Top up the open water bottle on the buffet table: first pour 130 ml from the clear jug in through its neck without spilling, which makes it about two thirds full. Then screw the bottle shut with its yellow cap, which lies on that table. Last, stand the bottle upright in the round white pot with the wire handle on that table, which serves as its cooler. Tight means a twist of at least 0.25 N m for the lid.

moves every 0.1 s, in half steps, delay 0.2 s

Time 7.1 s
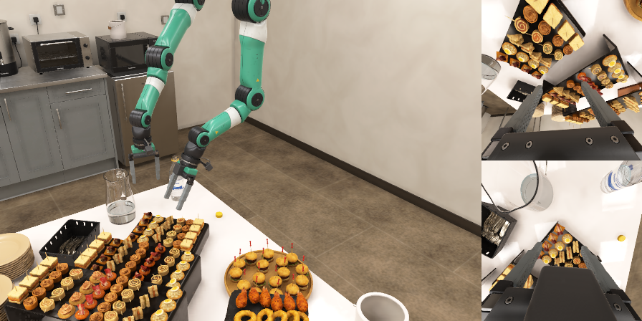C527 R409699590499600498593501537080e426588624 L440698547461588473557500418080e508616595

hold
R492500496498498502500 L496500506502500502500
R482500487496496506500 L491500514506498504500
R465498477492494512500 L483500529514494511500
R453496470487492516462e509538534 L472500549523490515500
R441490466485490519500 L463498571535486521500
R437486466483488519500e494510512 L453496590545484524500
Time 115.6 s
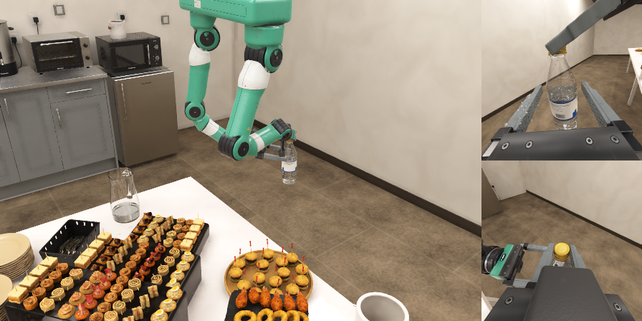C527 R555677643529550581594500466030e494643549 L552696641594508466466500406080e453649658

R614492446500540500500 L465500523506498510500
R632490439500546498500 L495496526506496504500
R641490433500548498500 L533484541506490496500
R643490431500550498500 L560474560508486490500
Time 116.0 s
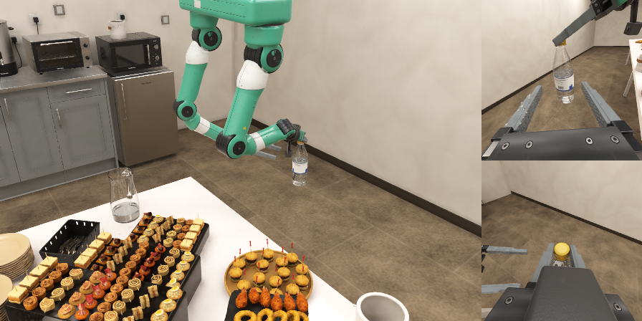C527 R566677638539550577589501454030e492644556 L543696645593516467466500406080e443646650

R641490425500550500500 L577464577511482486500
R635490419500550500500 L585456589513480486500
R624488404500550500500 L583450593513480486500
R608488392498548498500 L581446597513478484500
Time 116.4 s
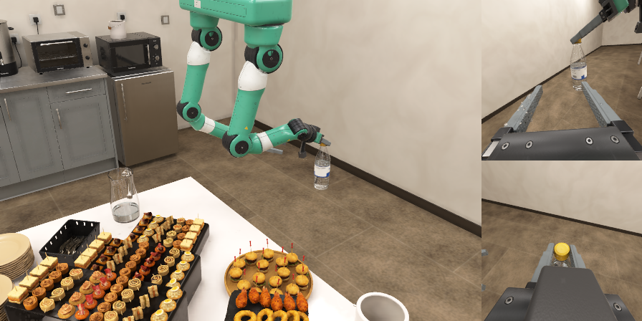C527 R592675626560550562571501430030e497647565 L552692655596514475474506404080e447647650

R596488379498548498500 L576444599513478484500
R589490371498546500500 L572440601513478484500
R585490365500546500500 L566438600513478486500
R583488363500546500500 L560436598513478486500
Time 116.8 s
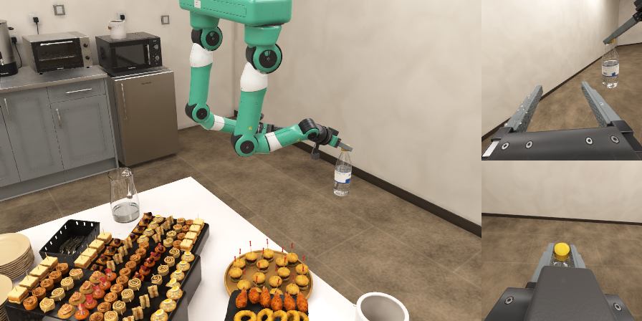C527 R609674609575550544551500414030e503649570 L565683671599507487486515402080e456649653

R579488363500546498500 L549444584510482488500
R577488363498546500500 L536456565508486490500
R567488360498544500500 L521472539504490494500
R555488356498544500500 L509486520
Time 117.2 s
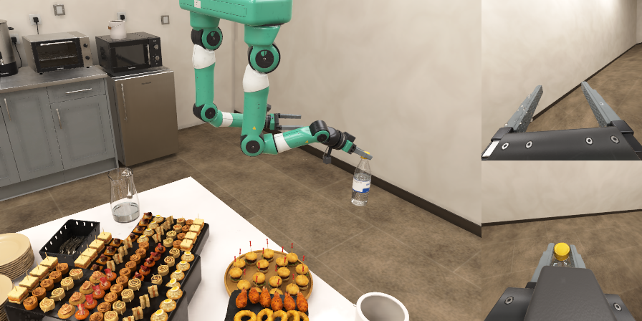C527 R623672587583550524528501404030e510650573 L574674686600500498498522403080e464650657

R535488351500544500500
R520490347500542500500
R508488344500542500500
R502490342498542500500
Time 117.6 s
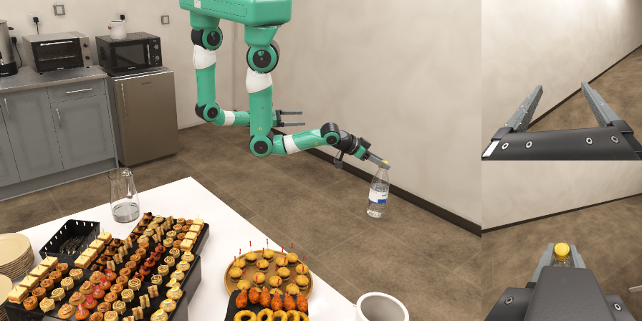C527 R632670564586550504504501400030e519650573 L576671690600498501502523403080e466650658

R498490342498542500500
R498488342498540498500
R496488342498540500500
R494488342498540500500
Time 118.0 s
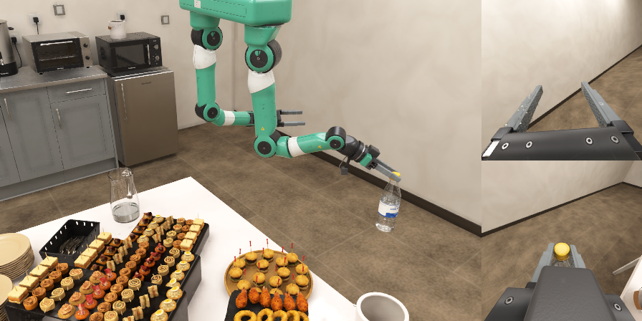C527 R632669542585551487484501401030e524650571 L576671690600498501502523403080e466650658

R486488345498542500500
R475488349500540500500
R457488354500540500500
R441486358500538500500
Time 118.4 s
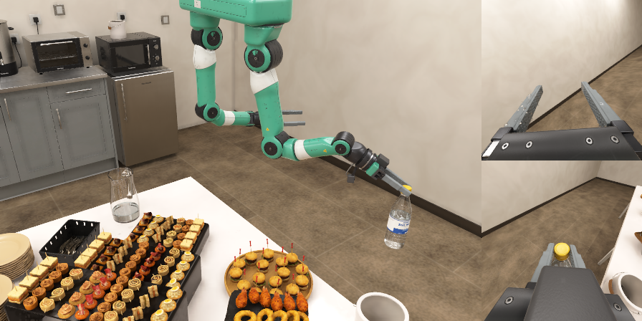C527 R631667513579550466460500408030e531649566 L576671690600498501502523403080e466650658

R427486361498538500500
R421486365498538500500
R419486365498538500500
R417486367498536500500
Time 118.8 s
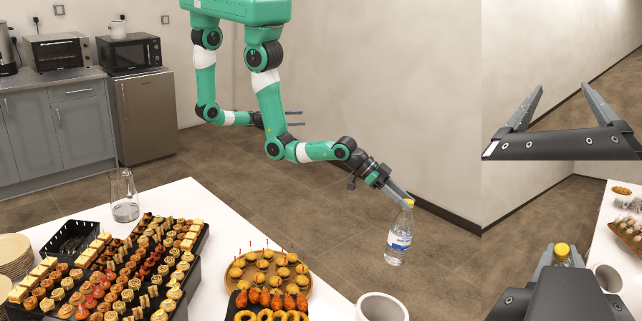C527 R622666490571550450442501418030e534648560 L576671690600498501502523403080e466650658

R417486367498536500500
R415488367500536500500
R419488371500536500500
R422488377500534500500
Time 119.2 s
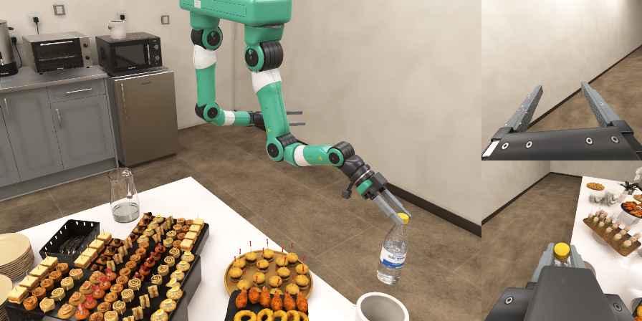C527 R609664468559550437427500432030e534646554 L576671690600498501502523403080e466650658

R436488400498528500500
R451492424498522500500
R472494455500514500500
hold
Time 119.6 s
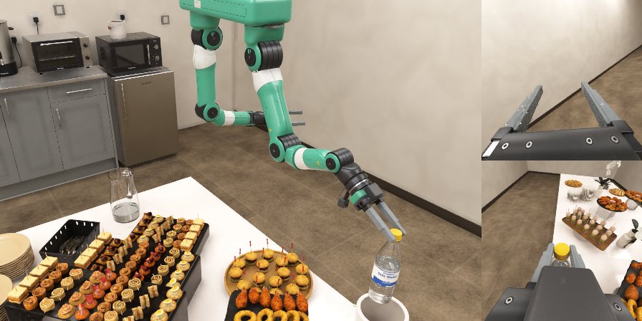C527 R597662449547550427416500446030e536643545 L576671690600498501502523403080e466650658

R496496492
hold
hold
R500498500498500500500
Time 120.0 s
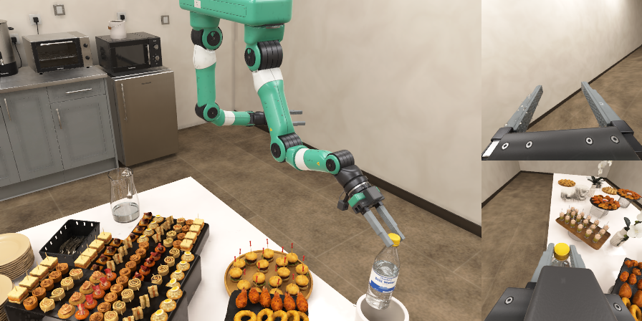C527 R594662445544550425414501450030e537641543 L576671690600498501502523403080e466650658

hold
hold
hold
R502504500500500498500
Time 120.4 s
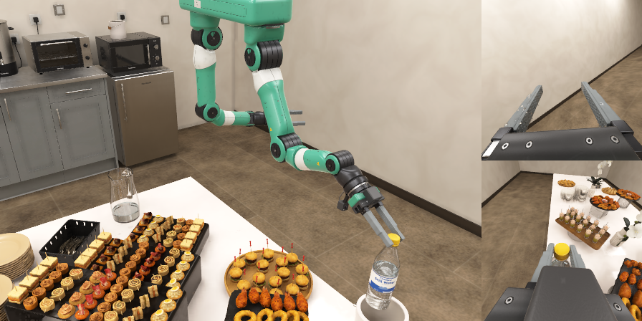C527 R594662445544550425413500450030e536642543 L576671690600498501502523403080e466650658

R504512502502500498500
R508530502502502496500
R508546504502502494500
R508562502
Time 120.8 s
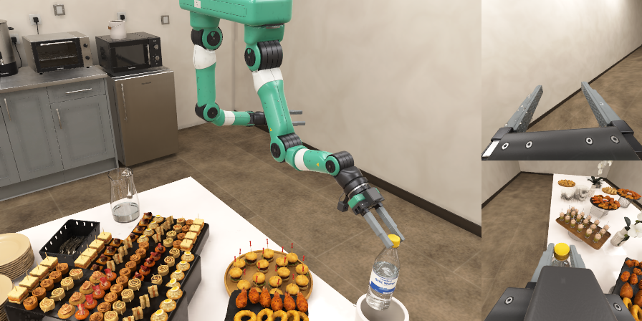C527 R594663445544550425413501450030e536642543 L576671690600498501502523403080e466650658

R504572502502500496500
R502578500
R500580500
R500582500
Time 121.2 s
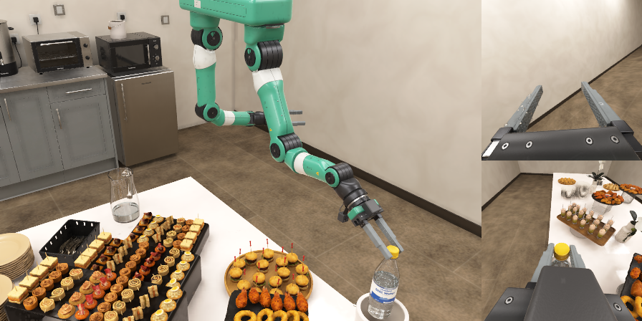C527 R596673446545550426413504451030e536642544 L576671690600498501502523403080e466650658

R500582500
R500580500
R500576500
R500562502
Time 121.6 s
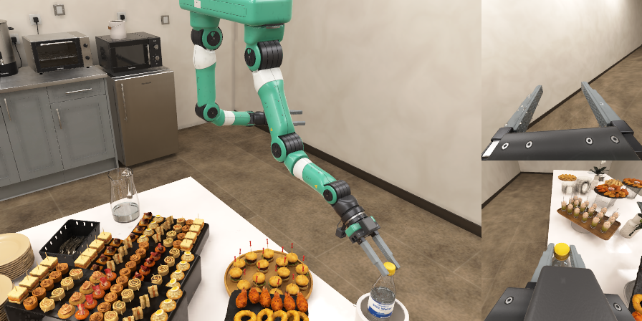C527 R596687445545550426413504450030e537641542 L576671690600498501502523403080e466650658

R500550502
R500536500
R500526500
R500520498
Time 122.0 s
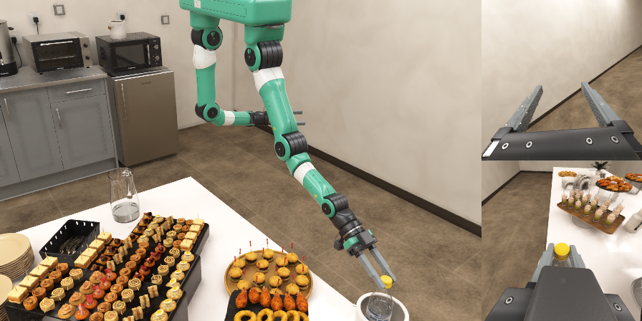C527 R596698446545550426413505451030e539639538 L576671690600498501502523403080e466650658

R500514500
R500512500
R502506500
R502504500
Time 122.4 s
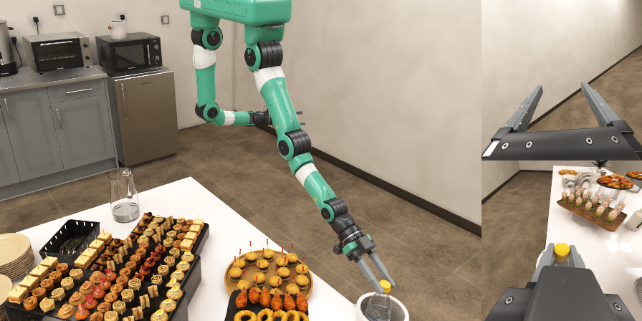C527 R595701446545550426413504450030e541636535 L576671690600498501502523403080e466650658

hold
R500502500
hold
hold
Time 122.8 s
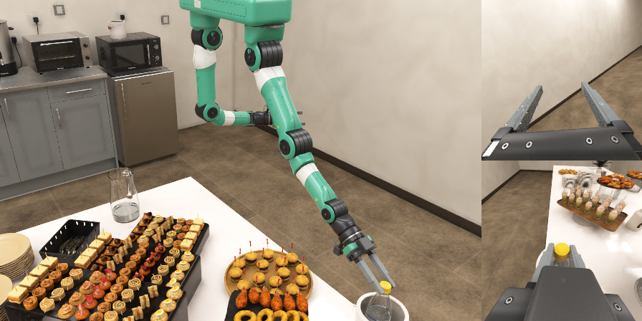C527 R596702446545550426413504450030e542635534 L576671690600498501502523403080e466650658

hold
R500504502500500500540
R500504502500500500540
R500502500500500500540
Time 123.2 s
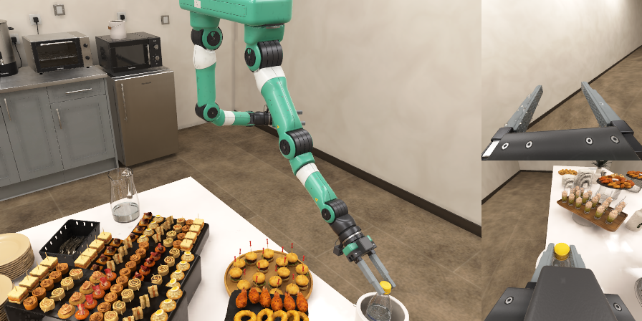C527 R596702445545550426413505450030e542634533 L576671690600498501502523403080e466650658

R500500500500500500531
hold
hold
hold
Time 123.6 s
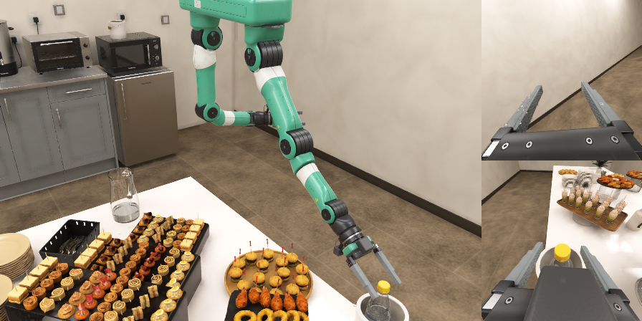C527 R596702446545550426413505450077e543634533 L576671690600498501502523403080e466650658

hold
hold
hold
R500498500
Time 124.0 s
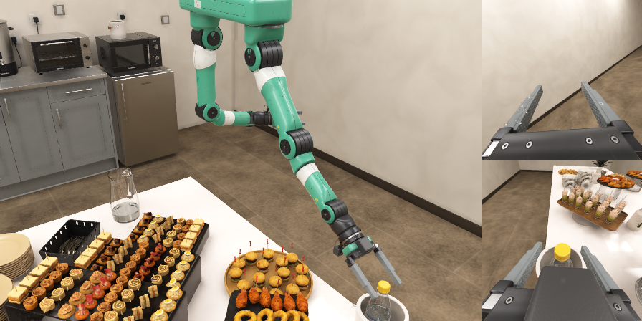C527 R596702446545550426413505450080e543634533 L576671690600498501502523403080e466650658

R498494504
R494488510
R489480518
R485470525
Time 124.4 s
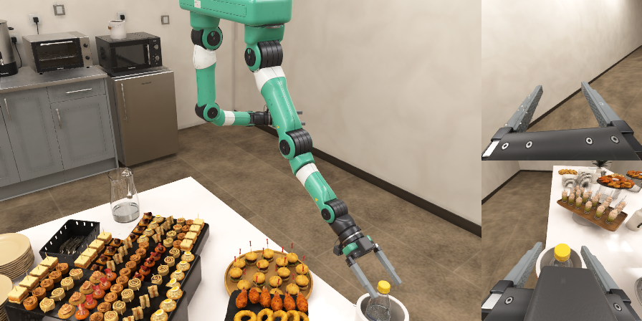C527 R596702446545550426413504451080e542635534 L576671690600498501502523403080e466650658

R481460533
R477452539
R472444547
R470438549
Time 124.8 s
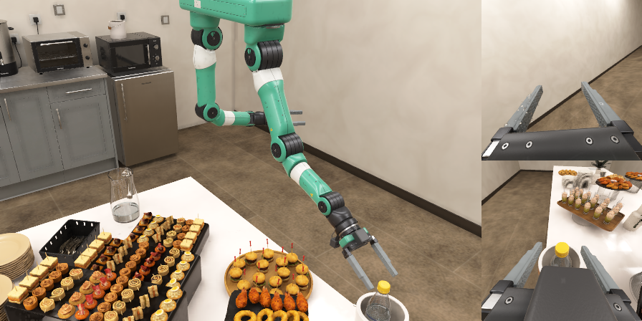C527 R593697450545550426413504450080e537641543 L576671690600498502502523403080e466650658

R470438549
R474444541
R481458531
R489472520
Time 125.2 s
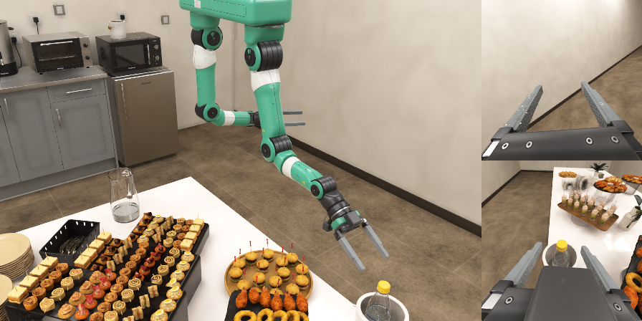C527 R588687458545551426413504450080e530647554 L576671690600498502502523403080e466650658

hold
hold
R500498500
hold
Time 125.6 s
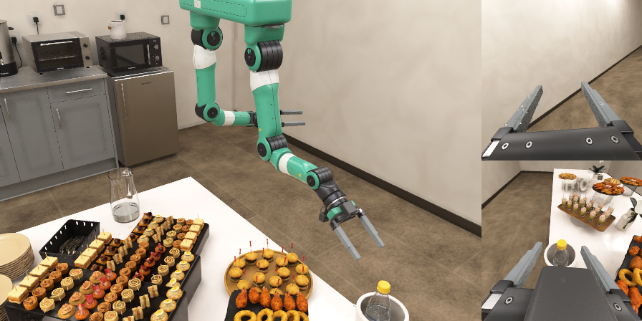C527 R586683461545550426413505450080e527649559 L576671690600498502502523403080e466650658

hold
hold
hold
hold
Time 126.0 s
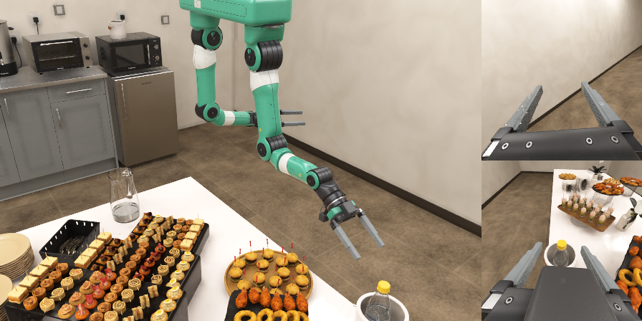C527 R586683461545550426413505450080e527649559 L576671690600498501502523403080e466650658

hold
hold
hold
hold
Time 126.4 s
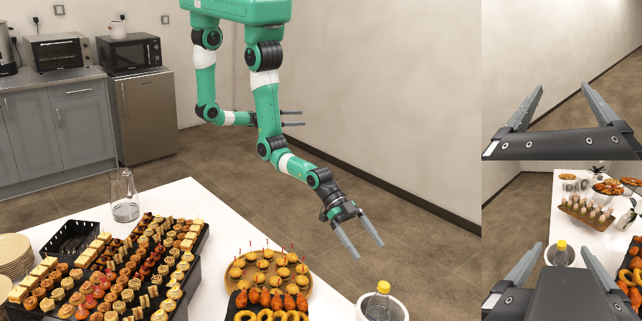C527 R586683461545550426413505450080e527649559 L576671690600498501502523403080e466650658

hold
hold
hold
hold
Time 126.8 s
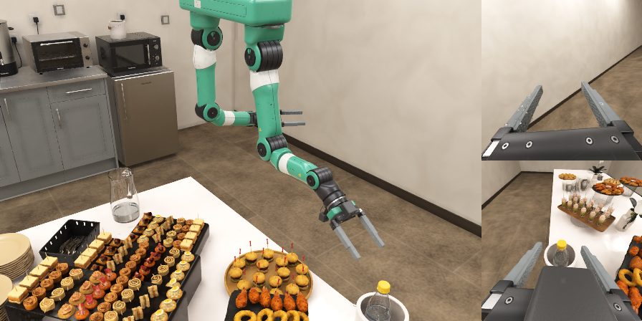C527 R586683461545550426413505450080e527649559 L576671690600498501502523403080e466650658

hold
hold
hold
hold
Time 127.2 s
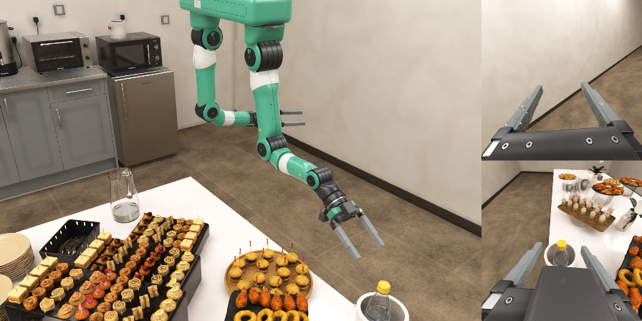C527 R586683461545550426413505450080e527649559 L576671690600498501502523403080e466650658

done
